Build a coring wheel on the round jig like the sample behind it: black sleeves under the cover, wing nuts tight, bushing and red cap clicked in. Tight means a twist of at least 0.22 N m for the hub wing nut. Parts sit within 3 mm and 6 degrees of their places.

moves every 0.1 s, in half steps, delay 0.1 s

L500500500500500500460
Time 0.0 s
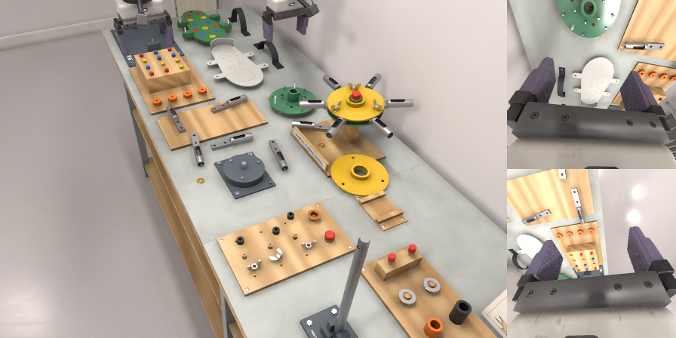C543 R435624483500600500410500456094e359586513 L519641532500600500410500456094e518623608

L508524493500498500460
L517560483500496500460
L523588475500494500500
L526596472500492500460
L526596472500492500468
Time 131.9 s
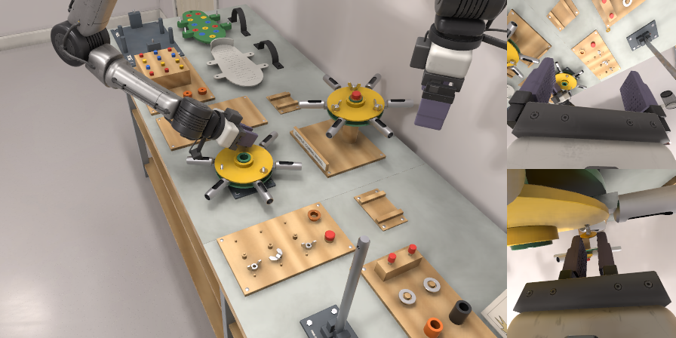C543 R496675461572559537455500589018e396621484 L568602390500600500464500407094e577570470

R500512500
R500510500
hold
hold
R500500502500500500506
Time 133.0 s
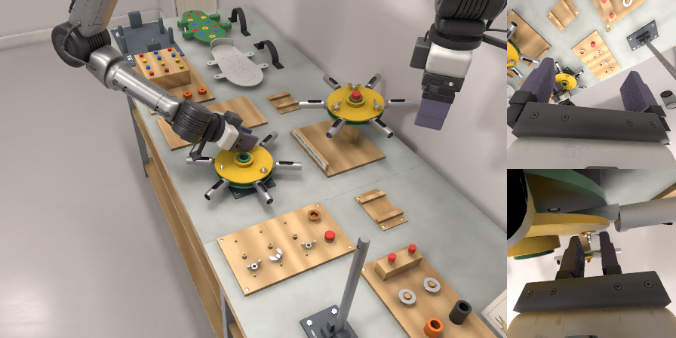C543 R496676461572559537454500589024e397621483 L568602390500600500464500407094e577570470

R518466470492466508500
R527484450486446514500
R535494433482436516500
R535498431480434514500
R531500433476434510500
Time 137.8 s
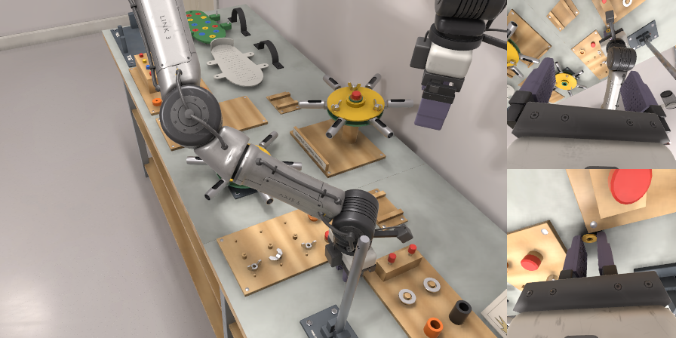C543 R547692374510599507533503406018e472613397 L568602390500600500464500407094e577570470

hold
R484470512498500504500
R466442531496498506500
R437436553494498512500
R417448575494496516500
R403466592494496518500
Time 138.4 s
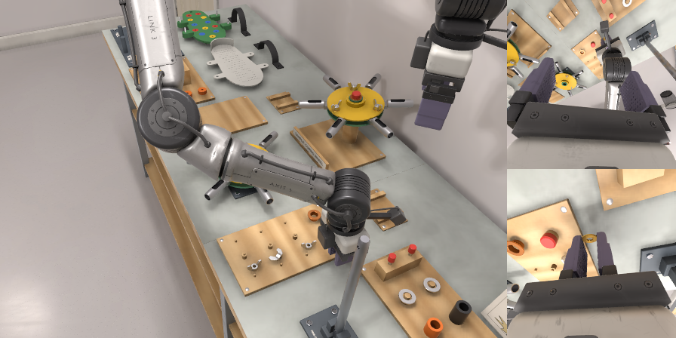C543 R540683380506600504533502406018e461613393 L568602390500600500464500407094e577570470

R398482596492496520500
R396488596492496520500e428500501
R396490596492496520500e436498503
R396488596492496520500
R396490596492496520500
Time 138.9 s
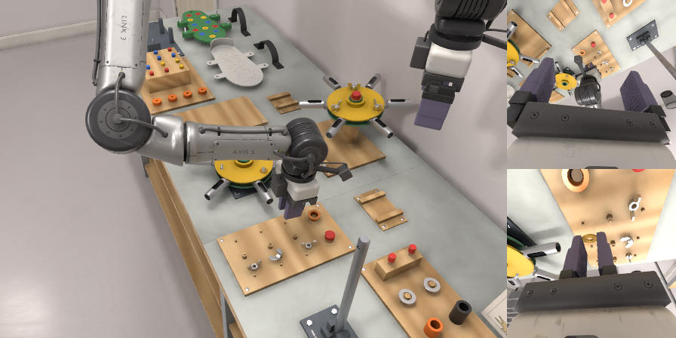C543 R517677401491600498536501407018e440613393 L568602390500600500464500407094e577570470

R396490598492496518500
R396488596492496518500
R398490596490496520500
R401494592490496520500
R427506571494496514500
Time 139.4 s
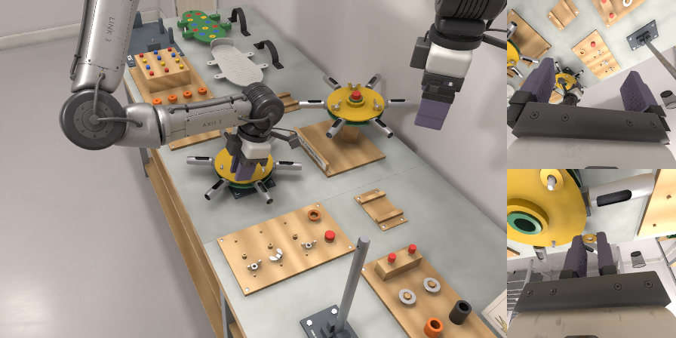C543 R487674428473596488540500408018e427615398 L568602390500600500464500407094e577570470

R455516543498498508500
R480514516
hold
hold
hold
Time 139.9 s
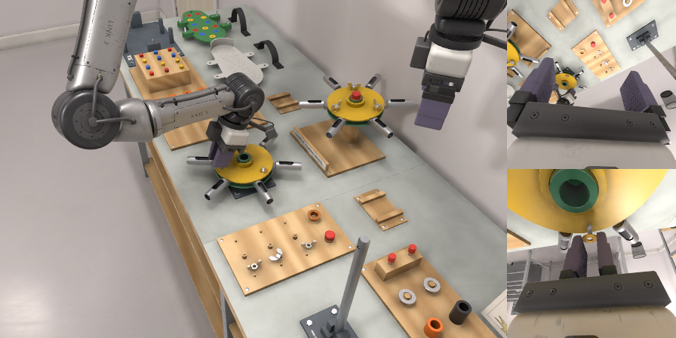C543 R476676438467593485542501409018e423618403 L568602390500600500464500407094e577570470

R502502500
R502506498500498496500
R502510498502498494500
R498512500
R498512500
R500514500
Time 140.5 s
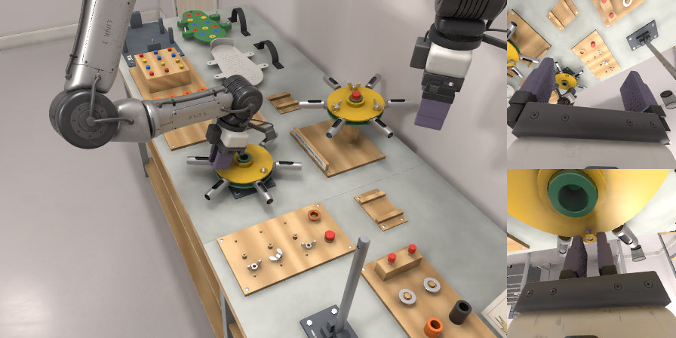C543 R476677438469594486542500409018e423617403 L568602390500600500464500407094e577570470

R500518500
R500498500
hold
hold
hold
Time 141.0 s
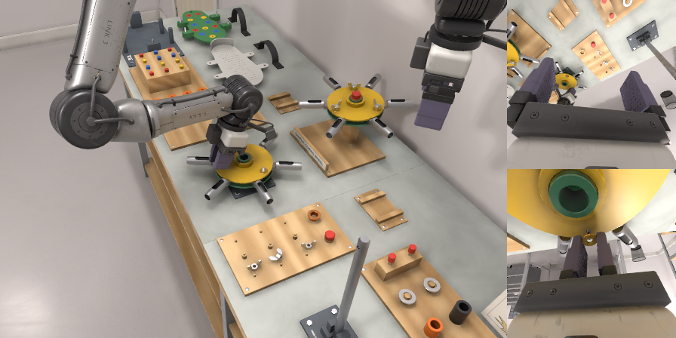C543 R476677438469594486542500409017e423617403 L568602390500600500464500407094e577570470

hold
hold
R500498500
R500494500
hold
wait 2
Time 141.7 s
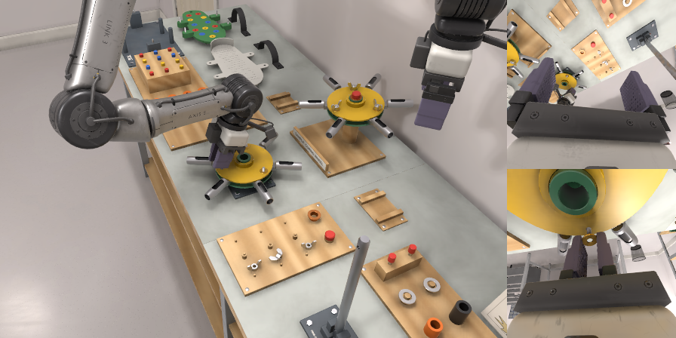C543 R476676438469594486542500409017e422617402 L568602390500600500464500407094e577570470

R498490500500506490500
R498484502500514478500
R496498502501522464500
R498518502501524456500
R498518502501518468500
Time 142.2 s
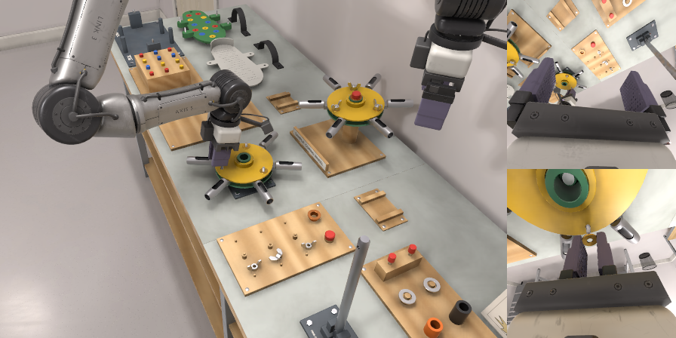C543 R476676438486598489531494405017e416614402 L568602390500600500464500407094e577570470

hold
R504500500
hold
hold
R500504500500500498500
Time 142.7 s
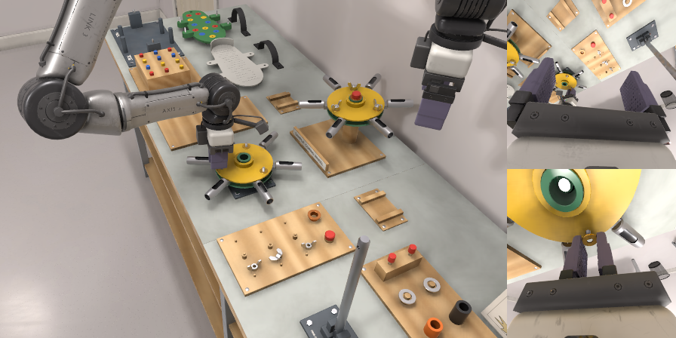C543 R476677439495599490525491404017e411611402 L568602390500600500464500407094e577570470

R502506500
R500508500
R500508502502498500500
R500510500
R500510500500500500500
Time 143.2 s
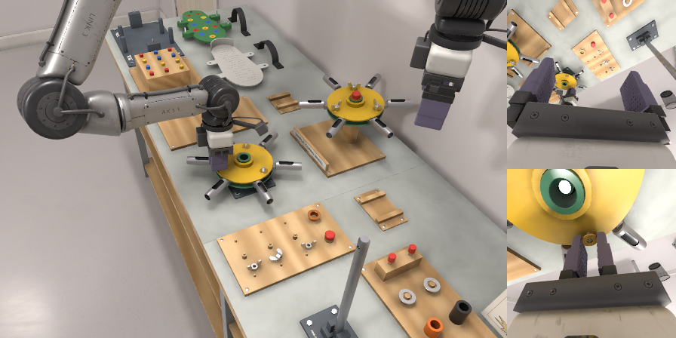C543 R476679439496599490525492404017e410611403 L568602390500600500464500407094e577570470

R500514500
R500516500
R500498500
hold
hold
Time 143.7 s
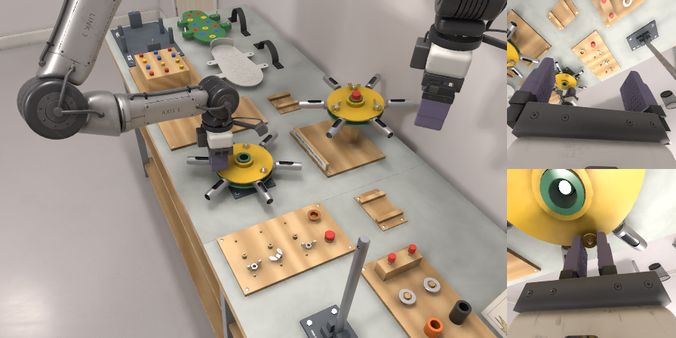C543 R476679439496599490525491404017e410612403 L568602390500600500464500407094e577570470

hold
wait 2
R500498500
R500496500
R500496500
hold
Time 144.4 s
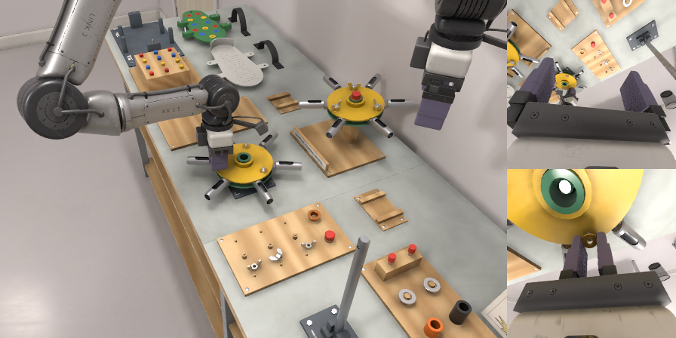C543 R476678439496599490525491404017e410611403 L568602390500600500464500407094e577570470

hold
R500486500502490496500
R502476498504478492500
R502484496506462488500
R504502496510448482500
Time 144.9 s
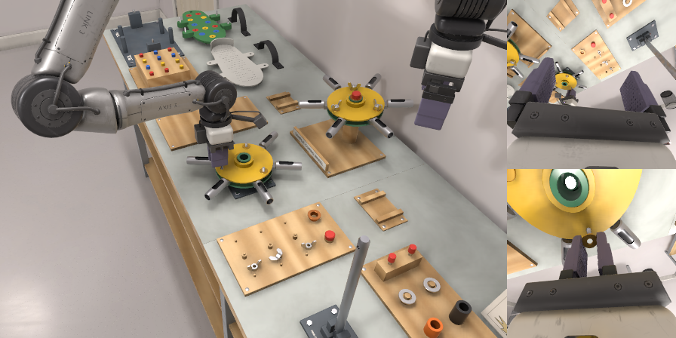C543 R477675438501600492535492407017e409609401 L568602390500600500464500407094e577570470

R504512496512442480500
R504512494512440480500
R502512496510440480500
R502512498510446480500
R500508500506468488500
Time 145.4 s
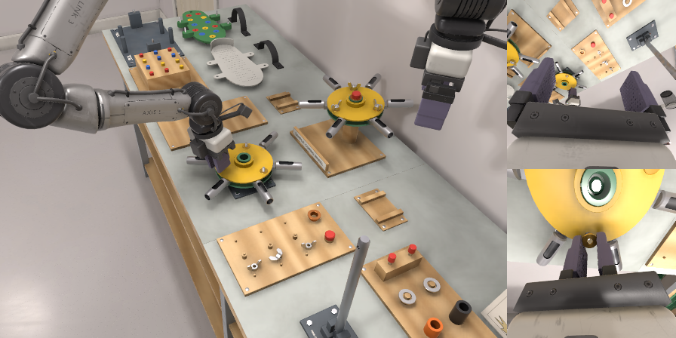C543 R477678437519598506576489435017e406600394 L568602390500600500464500407094e577570470

R502502500502488496500
hold
R500500500
hold
R498504500
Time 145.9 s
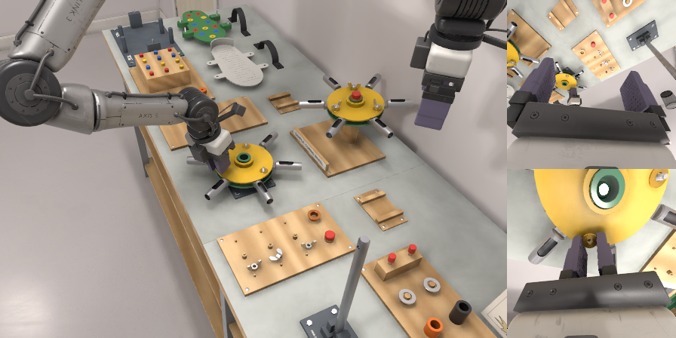C543 R478678437522597510581487443017e406598393 L568602390500600500464500407094e577570470

R498506500
R498506500
R498504498
hold
R500502500
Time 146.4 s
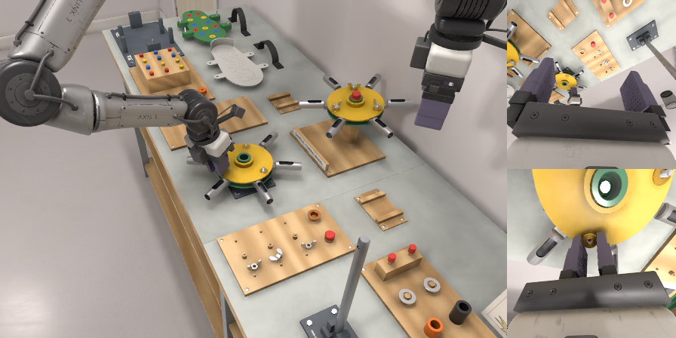C543 R477679437522597510581488443017e406598393 L568602390500600500464500407094e577570470

R502502500
R502502500
R502502500
R500502502
hold
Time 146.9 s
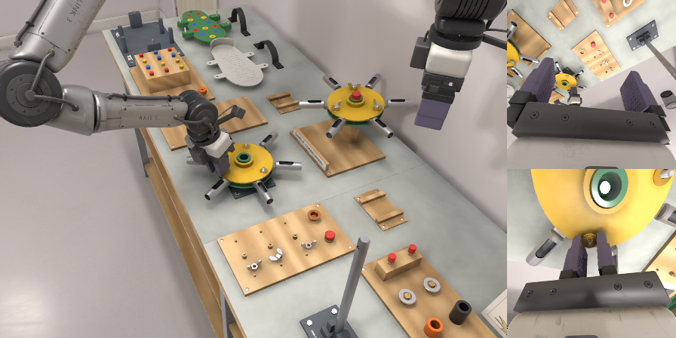C543 R477680437522597510581488443017e406598393 L568602390500600500464500407094e577570470

hold
R498500502
hold
R498500500
R498500498
hold
R500500498
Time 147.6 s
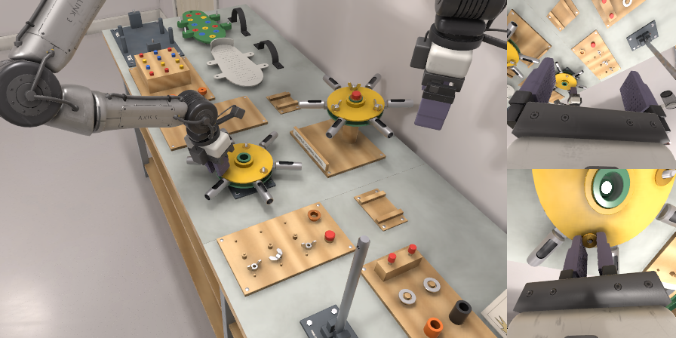C543 R477680437522597510581487443017e406598393 L568602390500600500464500407094e577570470

R502502500
hold
R502500500
R502500500
R500504500
R498506500
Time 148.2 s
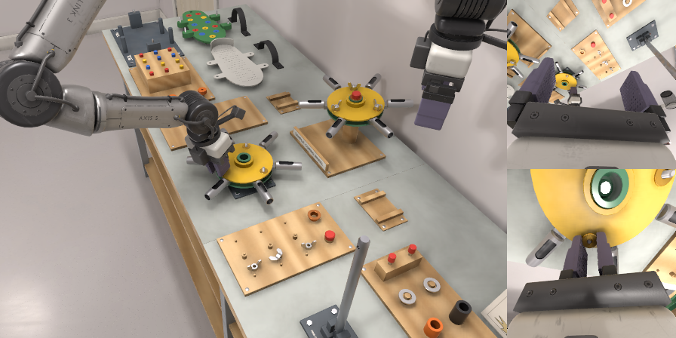C543 R477680437522597510581488443017e406598393 L568602390500600500464500407094e577570470

hold
hold
R500502500500500500510
R500502500500500500505
hold
hold
